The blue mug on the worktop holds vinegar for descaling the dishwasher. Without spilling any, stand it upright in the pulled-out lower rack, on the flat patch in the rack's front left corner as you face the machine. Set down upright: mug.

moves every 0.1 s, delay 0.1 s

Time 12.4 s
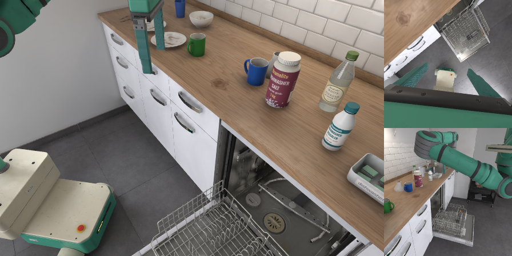C544 R473585408500600500484500401128e424528490

hold
R503501502
R507502506500501499491
R515504513499502498500
R524506520498503497490
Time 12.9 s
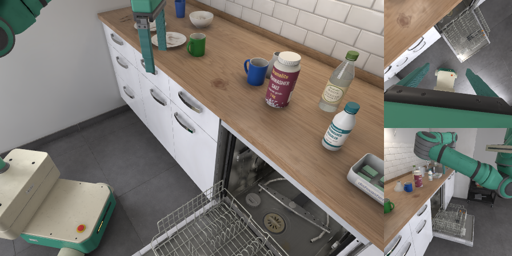C544 R476586411501600499482500402119e424530492

R534508527498504497500
R539509532498505496491e497517510
R542511534498506495500e496516510
R543511535498506494490e497517509
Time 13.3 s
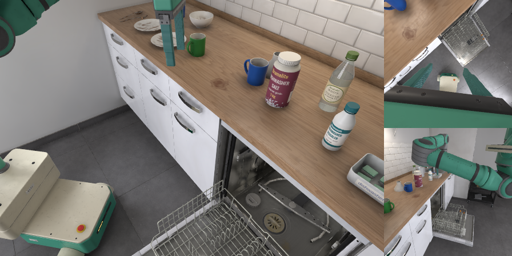C544 R492589424506600496475497403100e423537496

R543511535498505495500e499518507
R543510535498505495491e501517505
R544510535498505494500e502516503
R543511535499505494490e504516501
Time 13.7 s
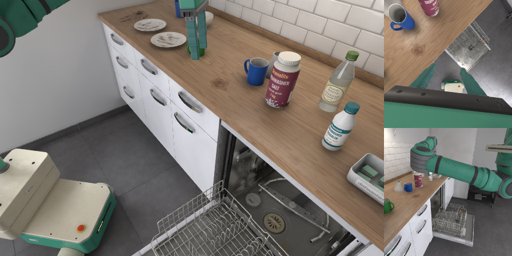C544 R510594439512599491468495406081e423545498

R543511535499506494500e506515499
R544510534499506494491e508514497
R543510535499505494500e509513495
R543511533499505494492e511513492
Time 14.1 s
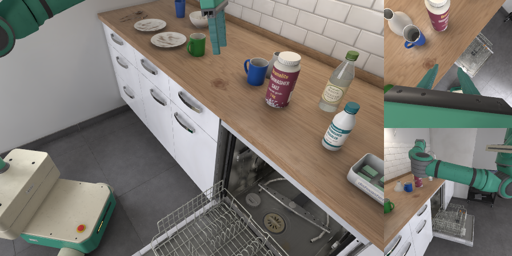C544 R528599454519597487459496409062e427551497

R543512533499505493500e513513490
R542513531499505493492e515513487
R541515528499505494500e517513484
R540518525499505494496e520512480
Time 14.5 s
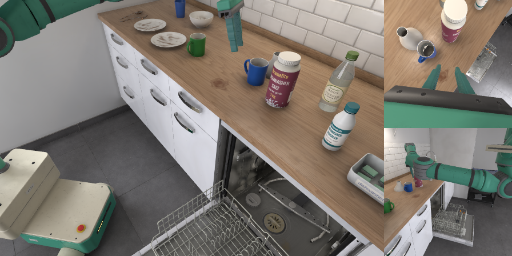C544 R546605467525595483452497412046e434557490

R536521521500505494500
R532524515500505494500
R522521507499503495500
R514517502
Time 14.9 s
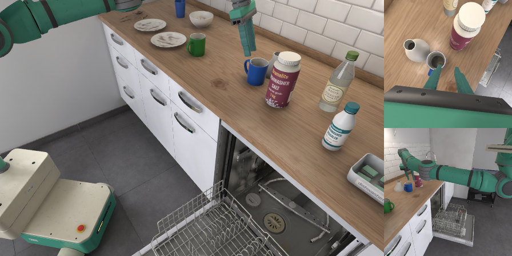C544 R559615473530593479446499416042e442563481

R507509502500501498500
R503504501501501499500
R500499502
R501499499
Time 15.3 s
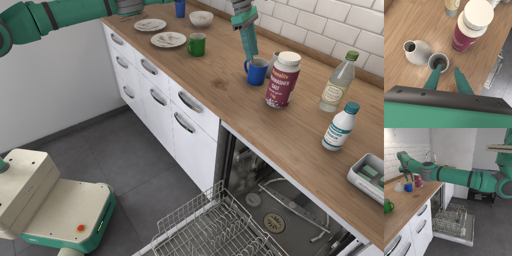C544 R560617475531593480445500416042e442564480

R501500497
hold
R502501498
R503505498500500500495
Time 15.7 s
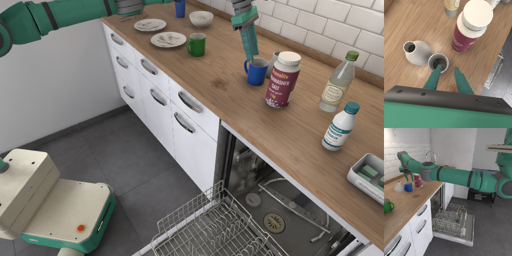C544 R561617474531593480445500417042e443564480

R504512496
R505518497
R507522496
R507523496500500500496
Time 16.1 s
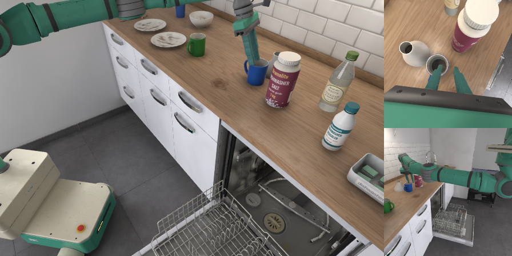C544 R563624472531593479445500417037e445568477

R506519496
R504513498
R502507498
hold
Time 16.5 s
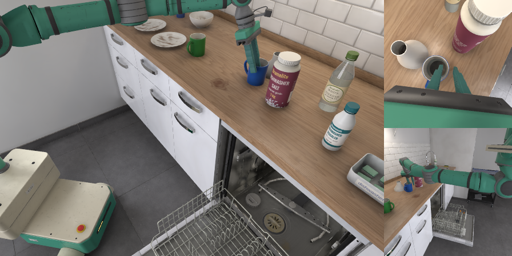C544 R565631471531593479445500417033e447571474

R500499500
R500499500500500500467
hold
hold
R500500500
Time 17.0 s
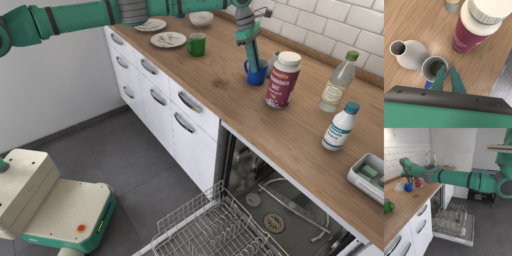C544 R565631471531593480445500416008e447571474

hold
R500499500
R499496500
R498491499
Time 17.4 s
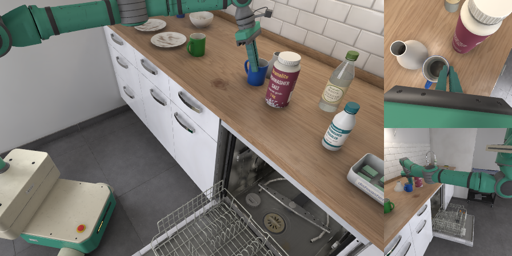C544 R565630471531593480445500417008e447571474

R497484499e497490506
R498480499e496487507
R497479500
R497482500
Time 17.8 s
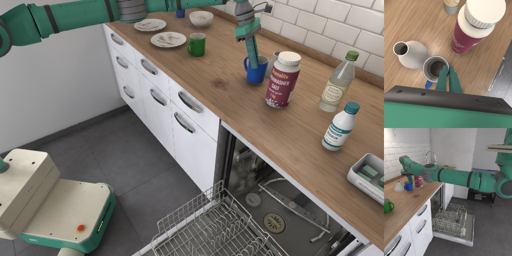C544 R564625470531593479445500416008e446567476

R498488500
R499494500
hold
hold
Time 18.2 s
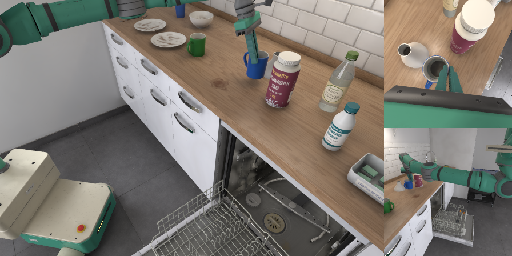C544 R563621470531593479445500417008e445565477

hold
R499498497501499499500
R496497493
R491497487500498500500
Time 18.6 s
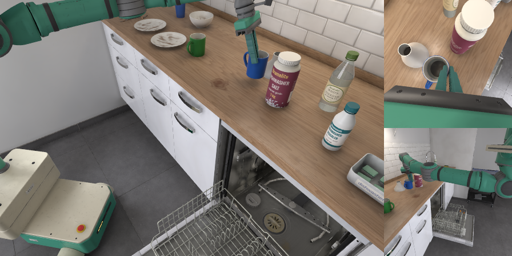C544 R563621470532593480446500416008e444566479

R487497481500497500500
R482496472500495499500
R478495466500494499500e483498522
R474494460500494500500e485494518
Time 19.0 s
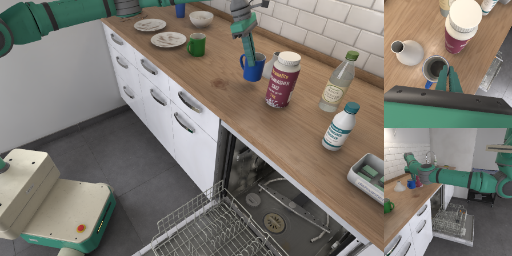C544 R556620460533593482451501413008e437566488

R471494456500494500500e488493514
R470494454500493500500e491493510
R470493454500493500500e494492506
R470493454501493500500e498491502
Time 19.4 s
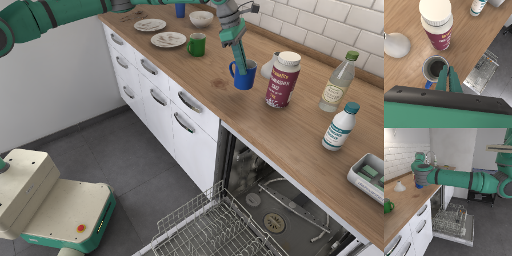C544 R544618441535593486461501408008e433564493

R470495455501493500500e501490498
R471498454500492500500e504491495
R471501454500492500500e507493492
R471506455500492500500e509496489
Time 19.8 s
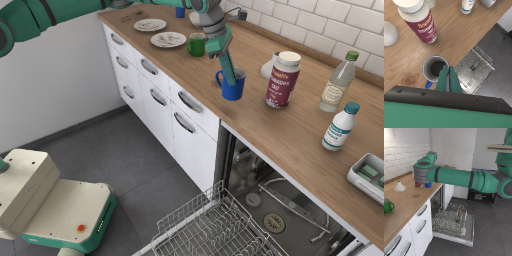C544 R531617422536593491472502404008e434560491

R471511456500492500500e512498486
R472518457500492500500e514502483
R473523459501491500500e516506481
R474527461501491501500e517510479
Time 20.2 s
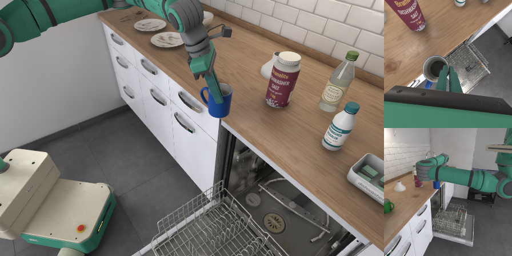C544 R519623403537593496484502401008e439561485

R476530463500491501500e517513477
R478534466500492500500e516516477
R479537468500492500500e516519475
R479540470501492500500e515522474
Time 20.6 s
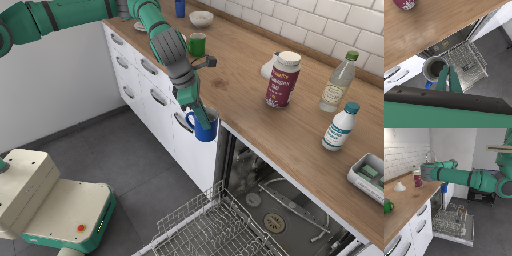C544 R509638387537593501497502400008e446569475

R481542472501492500500e514525473
R482544474500492500500e512527473
R483545476500492501500e510529473
R484545478500492501500e508530473
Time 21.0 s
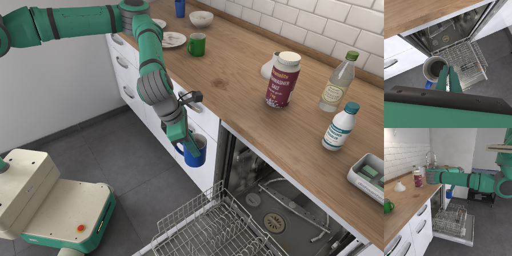C544 R501657375537593505509502400008e451581463

R485546478501493500500e506531473
R486548480501493500500e504532473
R486549480500493500500e502532473
R487549483500494500500e500532475
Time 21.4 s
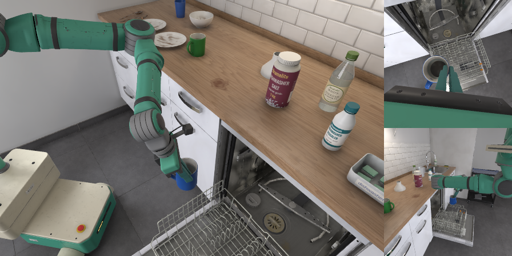C544 R495678366536593509520502402008e453595452

R488549484501495500500e498532475
R489550485501495500500e496532476
R490550486500495500500e494531476
R491551489500496500500e492530478
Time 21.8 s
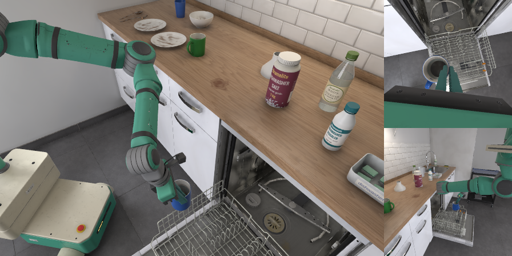C544 R490700359535593512528502404008e451609442

R492552491501497501500e491529479
R494552493501498501500e490528480
R496553495500498500500e489527481
R497553498e487526483
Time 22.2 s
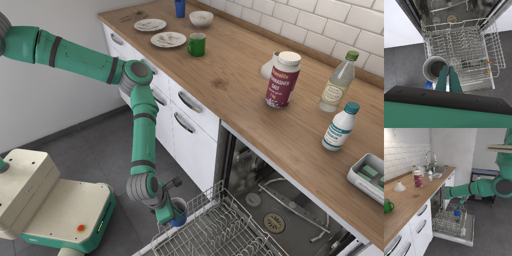C544 R487723356534593514532502405008e447622433

R498552500e487525482
R499548501e487523482
R499543501e488520483
R499535501e490516485
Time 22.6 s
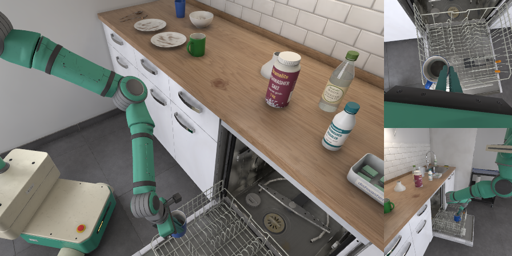C544 R487746355534593514533502406008e441632426

R500526501e492512487
R500516501e495507490
R500509501
R500503500
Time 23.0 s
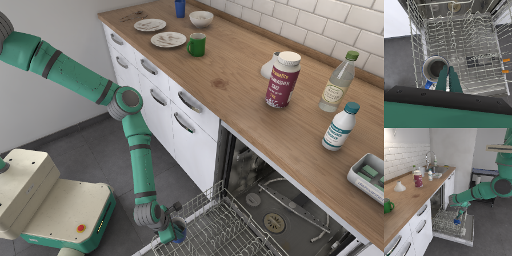C544 R487757356535593514533502406008e438636422

R500500500
hold
R500498500501500501500
hold
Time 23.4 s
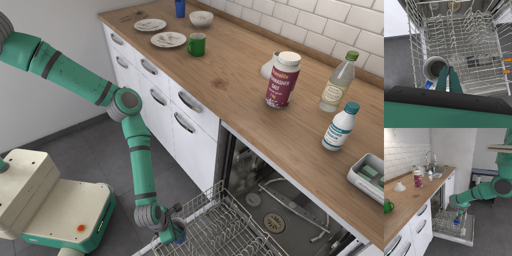C544 R487758356534593514533502406008e438636422

hold
R500501501
R499506502
R498512502
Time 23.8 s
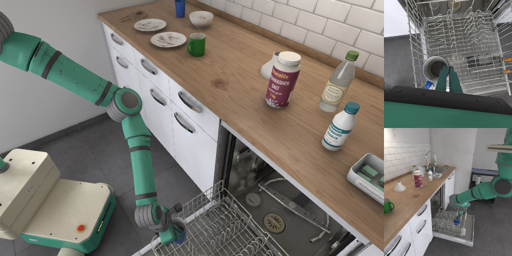C544 R487758356534593514533502406008e437637421

R498518503
R498524503e491511488
R497529503e489512484
R498530503e488513480
